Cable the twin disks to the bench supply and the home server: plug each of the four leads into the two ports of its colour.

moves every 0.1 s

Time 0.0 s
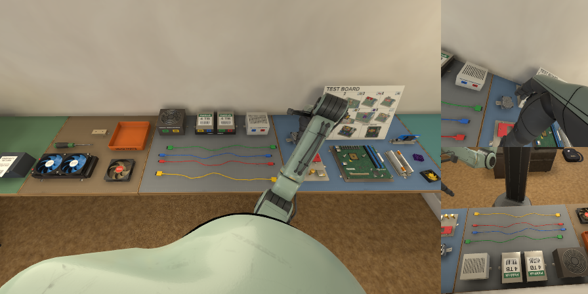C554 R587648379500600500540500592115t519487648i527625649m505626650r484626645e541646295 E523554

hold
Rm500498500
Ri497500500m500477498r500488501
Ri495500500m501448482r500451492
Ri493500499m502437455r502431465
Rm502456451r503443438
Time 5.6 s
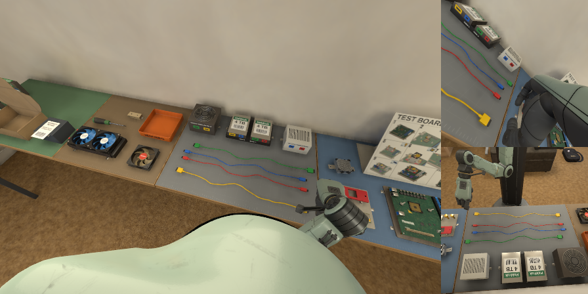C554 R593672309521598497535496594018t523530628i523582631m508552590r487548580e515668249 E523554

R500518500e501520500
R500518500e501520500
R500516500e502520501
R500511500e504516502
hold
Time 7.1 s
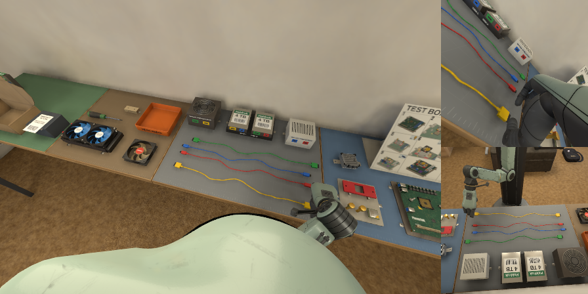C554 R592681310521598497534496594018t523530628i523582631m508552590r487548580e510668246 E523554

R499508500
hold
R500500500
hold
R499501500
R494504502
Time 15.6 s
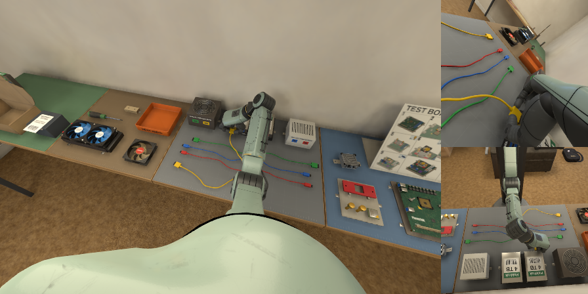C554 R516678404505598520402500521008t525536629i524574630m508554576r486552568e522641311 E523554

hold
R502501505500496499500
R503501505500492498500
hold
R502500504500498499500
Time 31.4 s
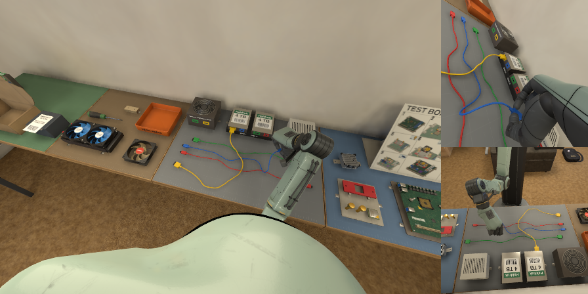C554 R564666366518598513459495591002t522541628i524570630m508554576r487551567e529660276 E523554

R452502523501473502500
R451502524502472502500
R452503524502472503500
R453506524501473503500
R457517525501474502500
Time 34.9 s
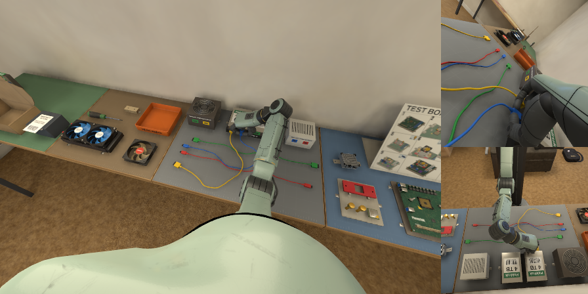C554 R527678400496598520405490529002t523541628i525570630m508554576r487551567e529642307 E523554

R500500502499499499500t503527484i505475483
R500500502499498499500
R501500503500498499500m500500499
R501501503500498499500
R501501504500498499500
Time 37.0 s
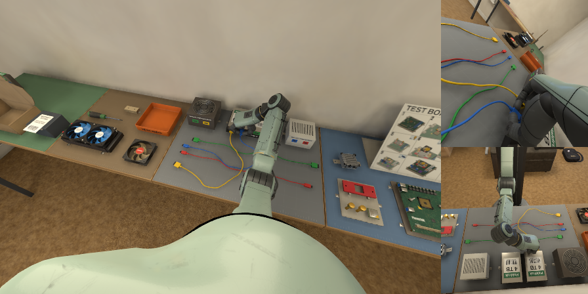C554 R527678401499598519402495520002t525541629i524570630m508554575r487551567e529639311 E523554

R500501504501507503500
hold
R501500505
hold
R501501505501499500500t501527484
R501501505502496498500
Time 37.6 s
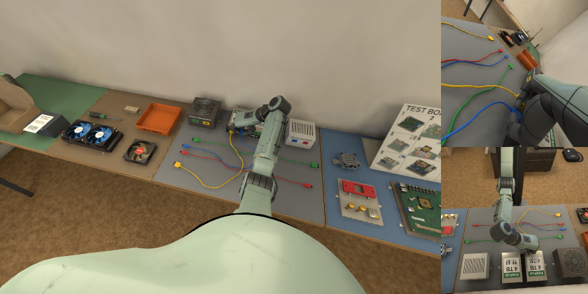C554 R527678402498598520403493523002t524541629i524570630m508554575r487551567e529640310 E523554

R502501505503493496500
R501501505502495496500
R501502505
R501502505
hold
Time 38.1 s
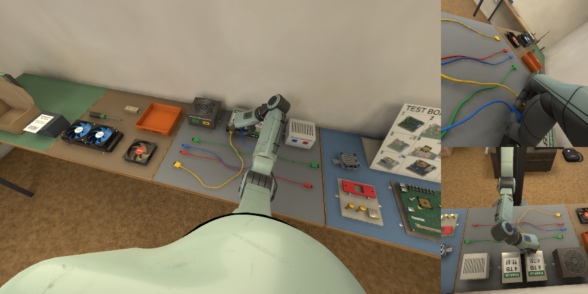C554 R528678402501597523401497517002t525541629i524570630m508554575r487551567e529640310 E523554

R501502505499500500500
R501501506497503503500t499526483i506475482
R501500507496507505500
R501500507497505503500
R501500506t502527483i506476484
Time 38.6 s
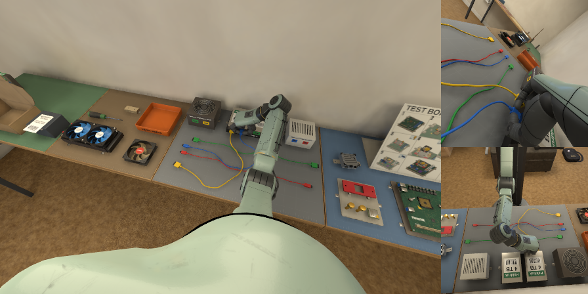C554 R528678402497598518403493522002t523541629i524570630m508554575r487551567e530638311 E523554

hold
hold
R501500505502500502500
R502500507504499504500
hold
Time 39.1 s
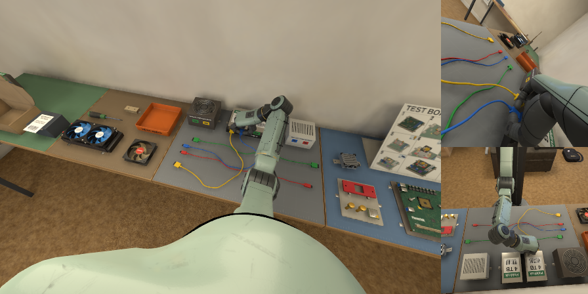C554 R528679403494598521403489521002t524541629i524570630m508554575r487551567e531638311 E523554

hold
R501500507501499500500
R502500507500498498500
hold
hold
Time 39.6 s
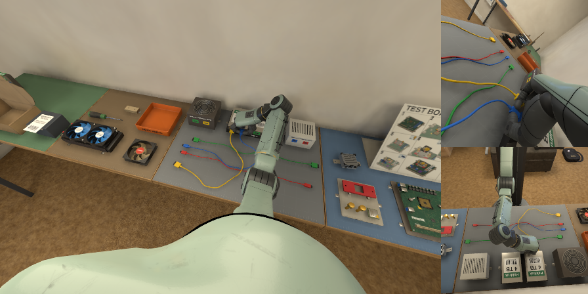C554 R528679403496598521402491519002t525541629i524570630m508554575r487551567e531638312 E523554

R501500506501505503500
R501500506501509505500
hold
hold
R501500506500497498500
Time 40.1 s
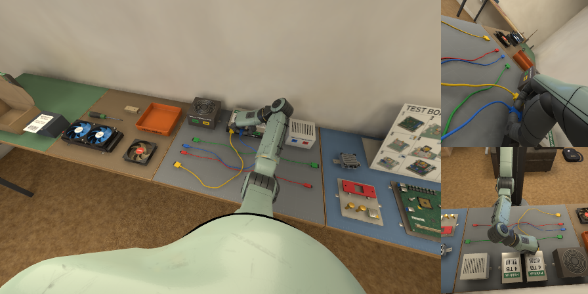C554 R528679403494597522404488525002t525541629i524570630m508554575r487551567e531640309 E523554

R501500506500493497500
R501500506499494498500
R502500505
hold
hold
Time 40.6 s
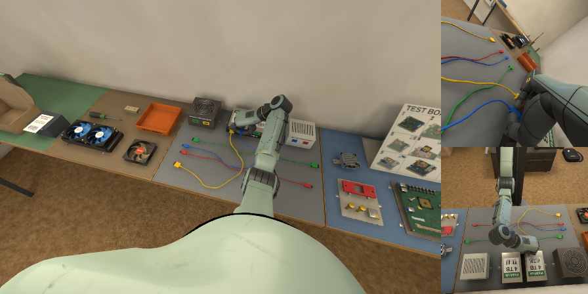C554 R528679403495598521402491519002t526541629i524570630m508554575r487551567e531637312 E523554

R501500505501505502500
R501500506501509504500
R501500506501506503500
hold
hold
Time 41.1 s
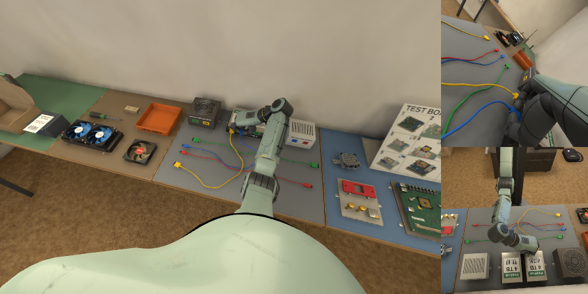C554 R528679403494597522404488526002t525541629i524570630m508554575r487551567e531640309 E523554

R501500504t501524485i505478486
R500500503t500522487i504480488
R500500501500501502500t500520488i504481489
R500500499500503503500t500519489i504483490
R500500499500503502500i503483490
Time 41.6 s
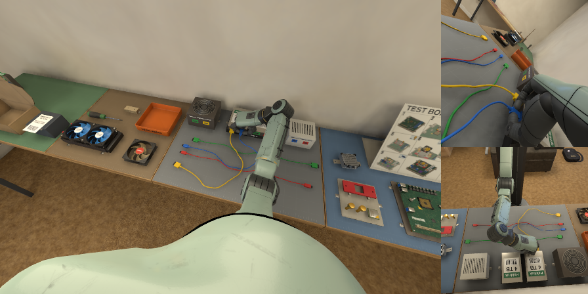C554 R528679402492597523405485529002t524541629i524570631m508554575r487551567e530641307 E523554

Rt501518490i504484490
R500500500500501501500t501514492i503487492r500501499
Rt500510495i502491495m500501499
Rt500508496i502493496m500500499
hold
Rm500500501
R499500499
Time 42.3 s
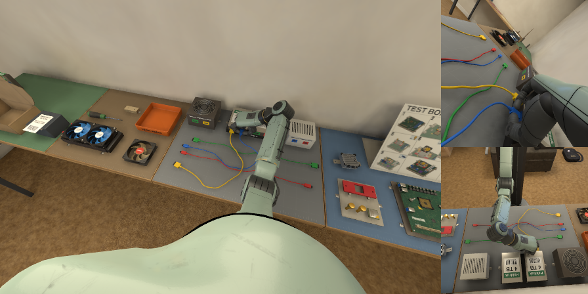C554 R528679402492597523406485530002t523541629i525570630m508554575r487552567e530642307 E523554

R499500498
R499500498
Rt502509495i501492496r500499501
Rt502511494i501490495
Rt502513494i501489494
Rt503516492i503486492m500499500
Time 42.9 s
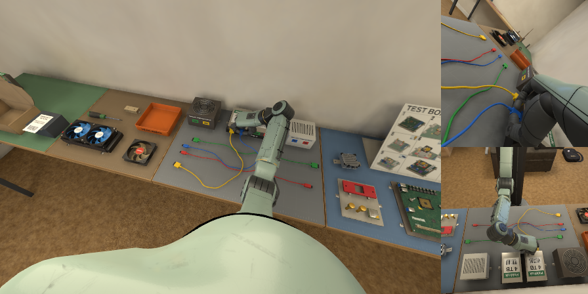C554 R528679402492597523406485530002t522541629i524570630m508555576r487551567e530642306 E523554

R500500501500499500500t504524486i504479487
R500500502500498499500i504479486
R499500503500496498500t504525485i502478485
R500499505500496498500
R500499506500497498500i505478486
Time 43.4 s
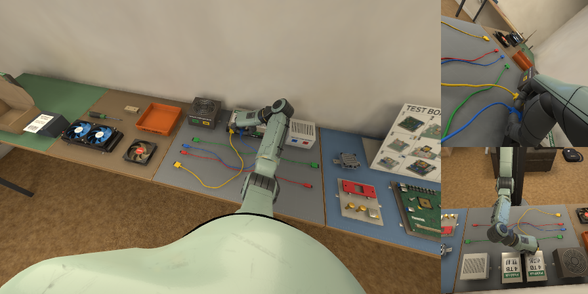C554 R528679403493597522404487526002t524541629i525570631m508554576r487551567e531640309 E523554

hold
R500500503500501500500
R500500501500502501500
R500500500500503502500
hold
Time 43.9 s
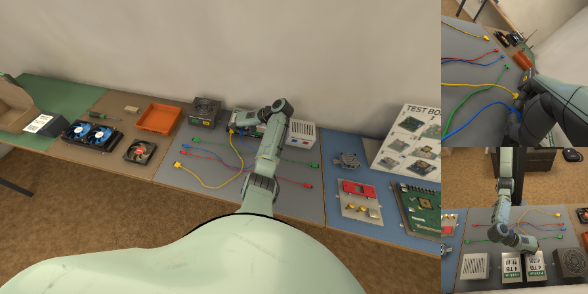C554 R528679403493597523405487527002t524541629i524570631m508554576r487551567e531641308 E523554

R500500500500501501500
hold
Rt503524486i505479486
Rt503520489i504483489m500501499r500501499
Rt502516492i503486492
Rt501506498i501495498m500499500r500499500
Rt500499500i500500501m500499501r500499501
Ri500501500
R500501501t500499500i500501500
Rt500499499i500501499
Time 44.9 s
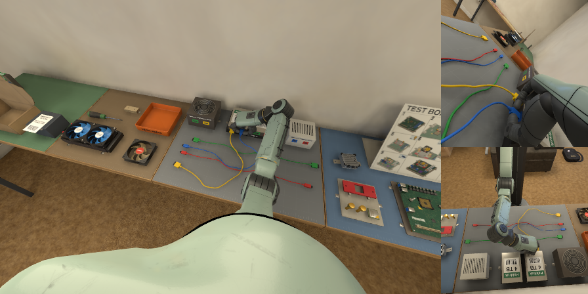C554 R528679403492597523405486528004t524539629i524571631m508554576r487551568e531641308 E523554

Rt500497500i499503500
Rt499493499i498508499m500499504r500499503
Rt499491501i499510499m500499508r500499506
Rt499493500i499508499m500498509r500499506
Rt499497500m500500507r500499507
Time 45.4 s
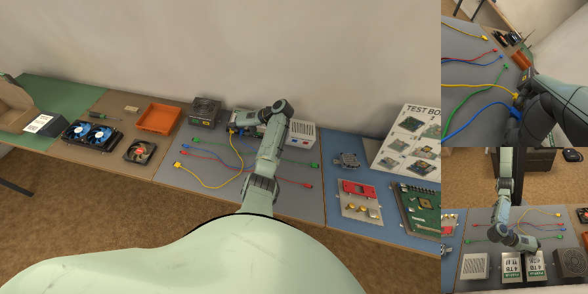C554 R528679403492597523405486528018t523530629i523582630m508552585r487550574e531641308 E523554

Rm500500505r500499506
Rm500501504r500499504
Rr500499502
hold
R500499500
R500497499
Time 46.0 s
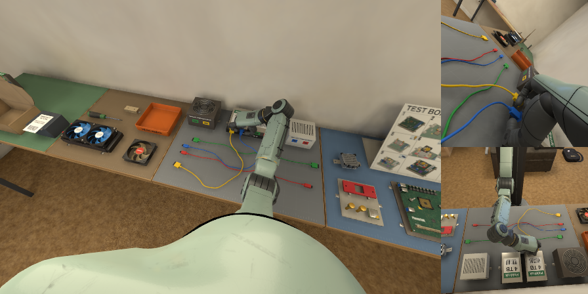C554 R528679403492597523405486528019t522530629i523583630m508553589r487548579e531641308 E523554

R500490495500501500500
R502484490500503500500
R508482481500507500500
R515483472500511499500
R524485468500516499500
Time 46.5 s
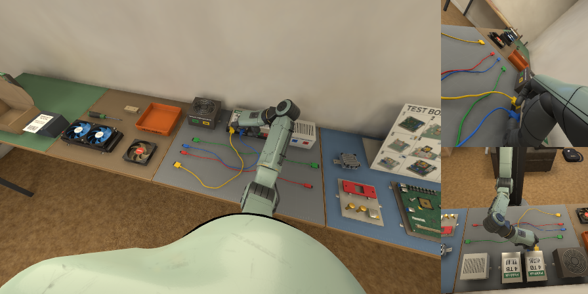C554 R531671394495597524408486538019t522530629i523583630m508553589r487548579e530647300 E523554

R535488467499522499500
R546493469499526499500
R553498475499527499500
R556501480498527499500
R557503482498527498500
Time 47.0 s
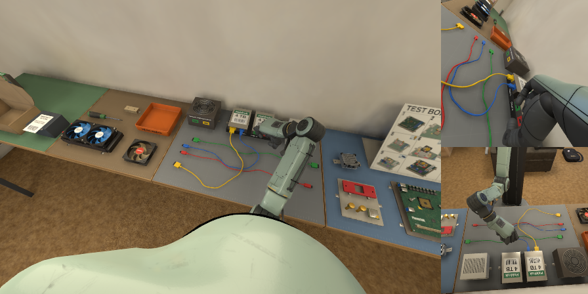C554 R556667379508597522435488575019t522530629i523583630m508553589r487548579e533655285 E523554

R557503482498527498500
R557502481498527498500
R557502481498527498500
R557502482498527498500
R557504482498527499500
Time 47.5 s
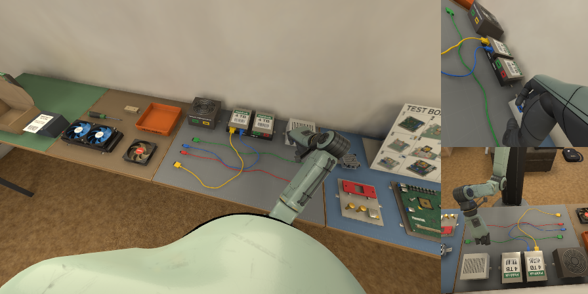C554 R588669368518598511480492598019t522530629i523583630m508553589r487548579e537656278 E523554

R556508482498528499500
R550515482498526498500
R539526485498522498500
R528530488499517499500
R517525492499511499500
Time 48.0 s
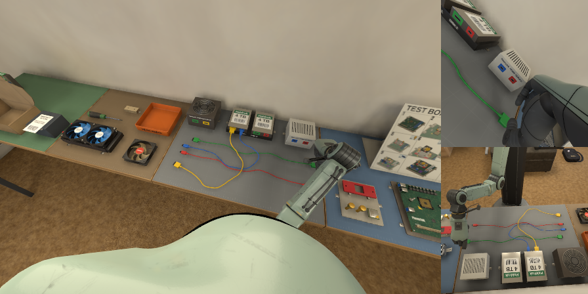C554 R611679358520598500524495597019t522530629i523583630m508553589r487548579e539657275 E523554

R509516495499507499500
R504507498
R501502500
hold
hold
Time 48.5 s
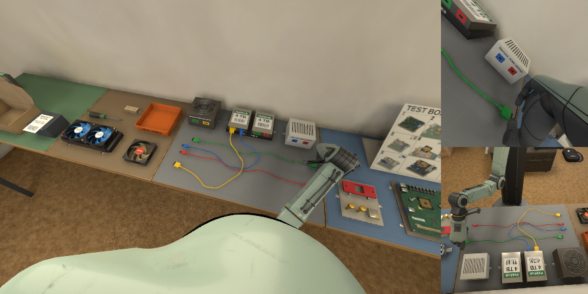C554 R614683357521598498530496595019t522530629i523583630m508553589r487548579e538658274 E523554

R493504502500498499500
R488508504500497500500
R490510504500498500500
R495511502
R498511500
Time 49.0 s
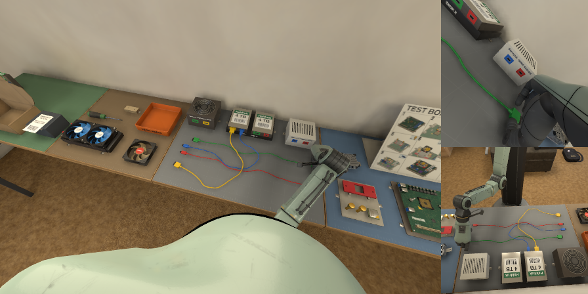C554 R610688358521598498527496596019t522530629i523583630m508553589r487548579e535659273 E523554

R499508500
hold
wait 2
Rt500503501i500497501
Rt500504501i500496501
Ri501495500
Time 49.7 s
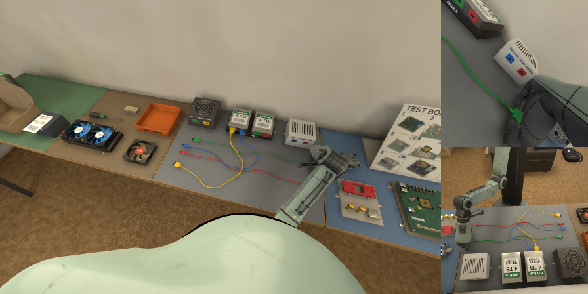C554 R610688359521598499527495596016t522532629i523581631m508553589r487548579e535659273 E523554

Rt501503500i501495500
R500504499i501495500
Rt501502500i500495500
Rt500503500i500495500
Rt501501500i500500501
Rt501504498i501496498m500500499r500500499
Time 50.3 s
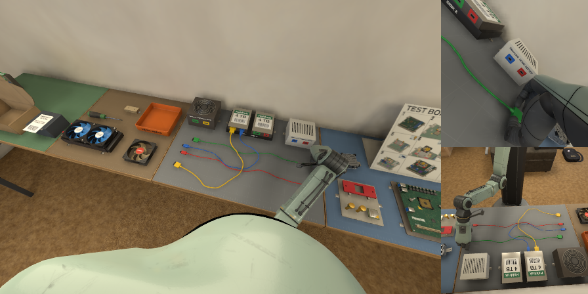C554 R610688359521598499527495596010t522535628i524575630m508553589r487548579e535659273 E523554

Rt502510496i502490495m500500496r500500497
Rt502514494i503486493r500500496
Rm500500496r500500496
R500499500t501514495i502485494m500500496r500500497
R500492500m500500496r500500497
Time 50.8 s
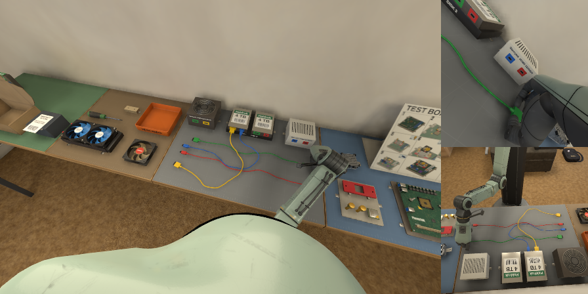C554 R610688358521598499527496596008t522536628i525574630m508553584r487548574e535659273 E523554

R497482498500498500500t501513495i501487494m500500496r500501497
R491474494500495500500t501509497i502491496m500500496r500501497
R481468489500490500500t501506497i501493497m500500496r500501497
R470463485500484500500t501507497i501492496m500500497r500501497
R460465487500479501500t501509496i502490495m500501497
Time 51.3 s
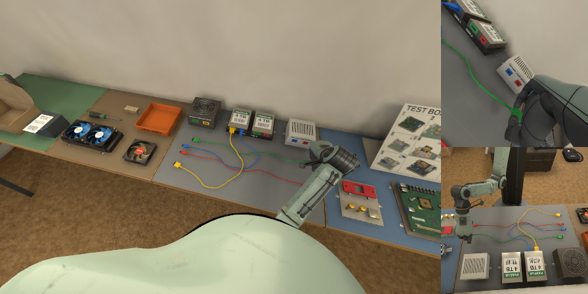C554 R602673354522598502512495599008t522536628i524574630m508553577r487550569e535659271 E523554

R453474493499475501500t501511495i502489494r500501498
R449486501499473501500t501512495i502487494r500502499
R446495508499472501500t502514494i503486493
R446500512499472501500t502515493i503485492
R446502513500472501500
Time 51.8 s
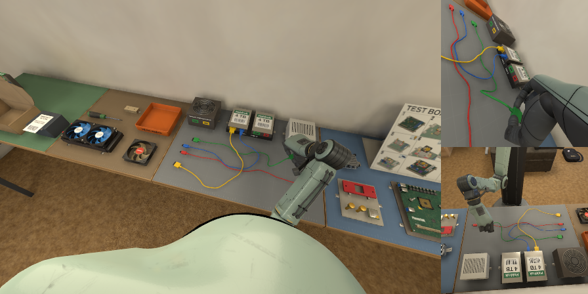C554 R574666356519597512463496593009t522536628i524574630m508554575r487552568e531660272 E523554

R448503514500472502500
R450505516500473502500
R456508521500473501500
R464513528500472501500
R474517533500473501500
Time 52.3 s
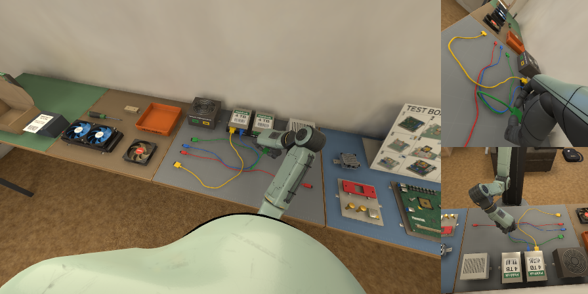C554 R549670367510598519422496562009t522536628i524574630m508554575r487552568e529658280 E523554

R483519536500476501500
R488519537500479501500
R493515535500484501500
R498510532501489501500
R502504526501494500500
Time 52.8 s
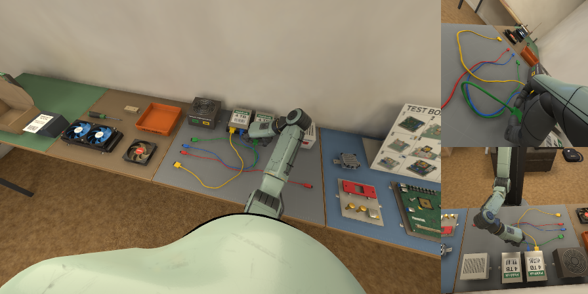C554 R543679386502598521405495531009t522536628i524574630m508554575r487552568e534647297 E523554

R504501518
R503499509
hold
Rt501510496i502489495r500500499
Rt500506498i501493497
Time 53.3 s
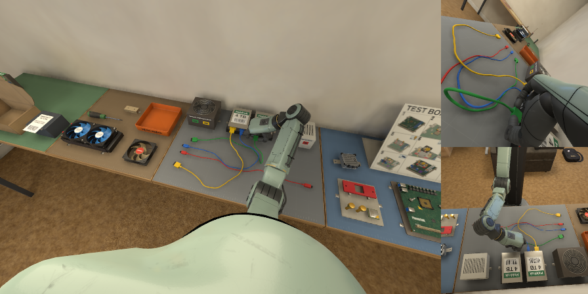C554 R544679391502598521405495529009t522536628i524574630m508554575r487552567e535644302 E523554

hold
hold
hold
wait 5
R501500502501501500500
R502499504502501500500
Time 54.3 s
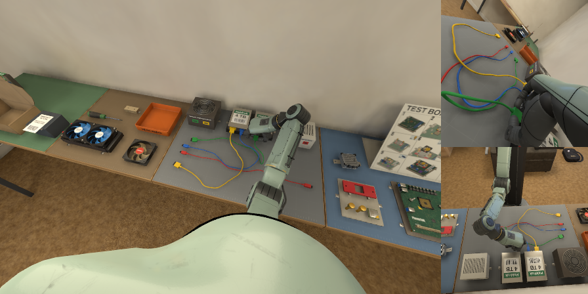C554 R545679392502598522405495530009t522536629i524574630m508554575r487552567e535644301 E523554

R502499505
R501499504
R500500503
R500500502
R500500502
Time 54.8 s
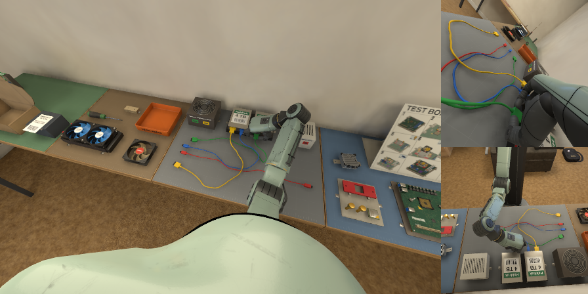C554 R545678394502597523405495530009t522536629i524574631m508554575r487552567e536643302 E523554

R501500502500500499500
R501500503
R501500503500499499500t501507497
Rt501508496i502491495r500500501
Rt501510496i502489495
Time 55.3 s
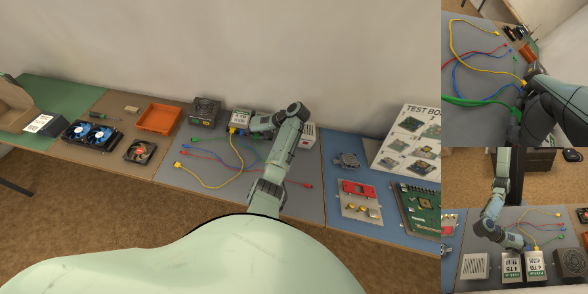C554 R546678395503597523404496529009t523536628i524574630m508554575r487552567e536642304 E523554

Rt500512495i502488494
Rt500513494i502487493
Rt501515493i503485492
hold
Rt501516492i503484491
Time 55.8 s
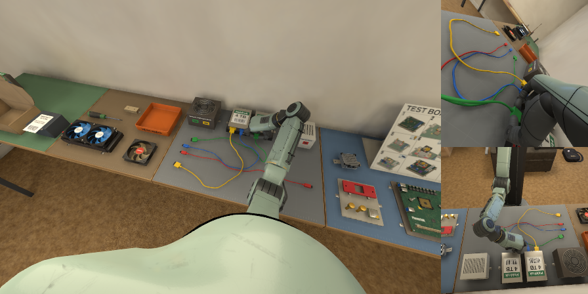C554 R546678395503597523404496529009t523536628i524574630m508554575r487552568e536642304 E523554

R500500502500499500500t502524487i504477485m500500501
R500500502500498499500t503526486i505475484
Rt502527486i505474484
R500500502499498499500
R500500503499498499500
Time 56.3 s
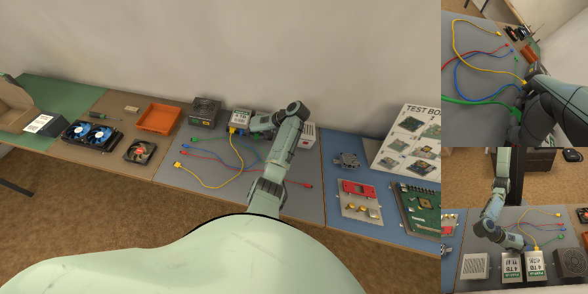C554 R546678395504597522404498527008t523536629i525574631m508554576r487552568e536642305 E523554

R500500503500498499500
R500501503500498499500
R500501504500498498500
R500500504500498498500
R501500505500498499500
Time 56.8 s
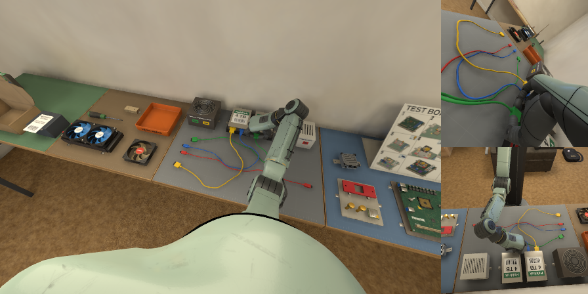C554 R546678395505597522403500523008t523536629i525573631m508554576r487552568e536641306 E523554

hold
hold
hold
hold
R501501504500500499500
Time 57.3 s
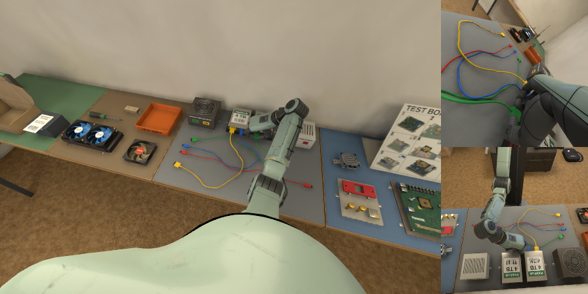C554 R546678396505597522402500522008t524536629i525573631m508554576r487552568e536640307 E523554

R501501504500497498500
R501500505499495498500
hold
R501500505500499499500
hold
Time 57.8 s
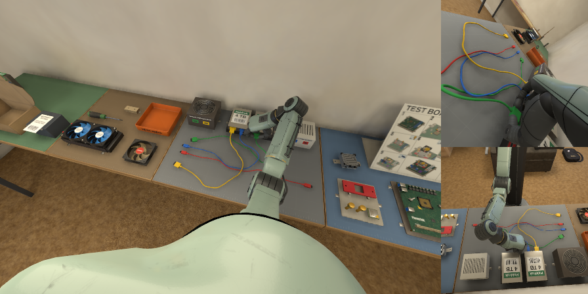C554 R546678396507597522402503517008t524536629i525573631m508554576r487552568e536639308 E523554

hold
hold
R500501505501506502500
R500501506501511504500
R500500506501509503500
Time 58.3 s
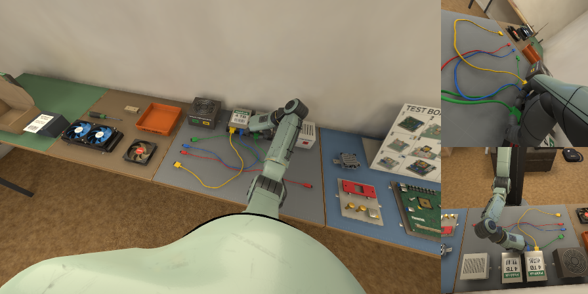C554 R545678396505597522404499527008t524536629i525573631m508554576r487552568e536641306 E523554

hold
hold
hold
R502501505500494498500
R503501505500488496500
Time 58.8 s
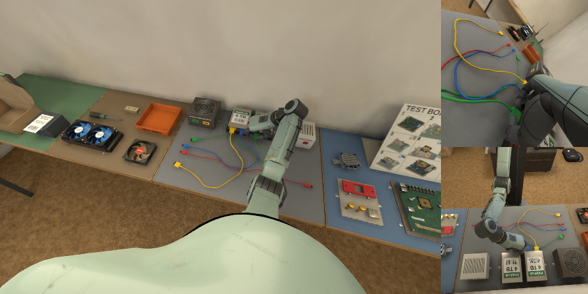C554 R546678396506597523403501522008t525536629i525573631m508554576r487552568e536641306 E523554

R502501505500491497500
hold
hold
R500500506498506502500
R500499507497511504500t499528484m500500499
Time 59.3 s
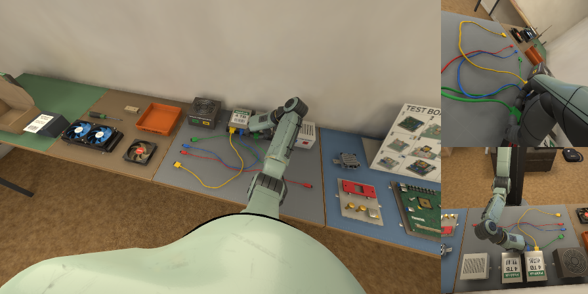C554 R545678396506598521403501523008t525536629i525573631m508554576r487552568e536639308 E523554

R500500506498508504500
R501500506
hold
hold
R502501505502494497500
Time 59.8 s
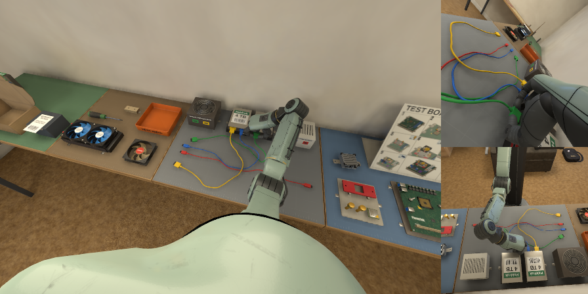C554 R545678396504598520404499526008t525536629i525573631m508554575r487552568e536640307 E523554

R502502505503488495500
R502501506502491496500
R501501506t501528484
hold
hold
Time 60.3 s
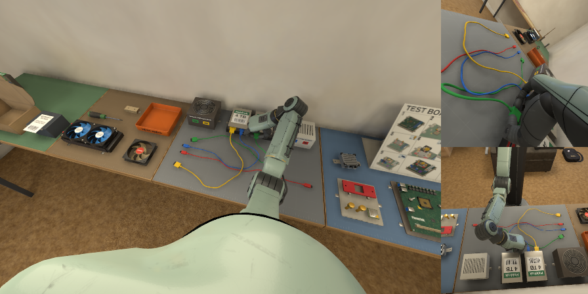C554 R546678396507597523401503516008t525536629i525573630m508554575r487552568e536639308 E523554

hold
R500500506500506502500
R500500506501511504500
R500501505501508503500
hold
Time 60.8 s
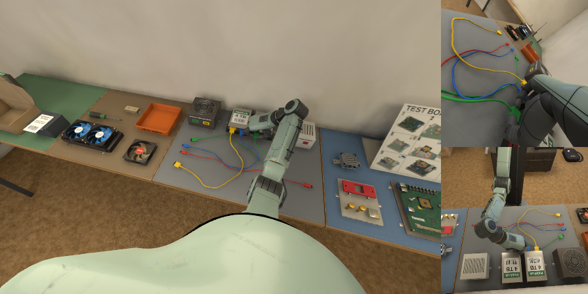C554 R545678397505597523404499527008t526536629i525573631m508554575r487552568e536641306 E523554

hold
hold
hold
R502502505502494498500
R502503505503489495500
hold
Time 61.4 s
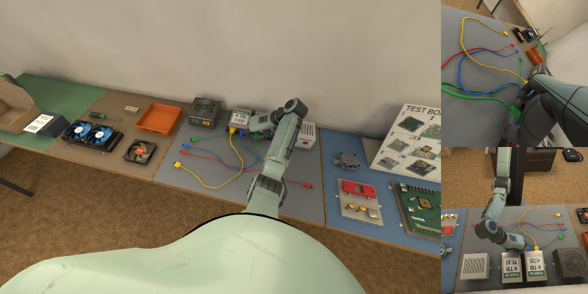C554 R546679397507596526402503518008t526536629i525573631m508554575r487552568e535640307 E523554

hold
R501501504500499500500
hold
hold
hold
